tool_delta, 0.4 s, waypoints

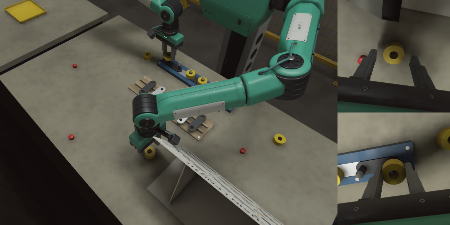R 15 681 827, -2 100 0, -74 -1 68, 38. L -49 701 379, 0 100 1, -68 1 -74, 58. Base. Camera 742, 2 80 60, 100 -2 0

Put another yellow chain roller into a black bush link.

R500500504500500500491 L500500525500500500500 B500500500
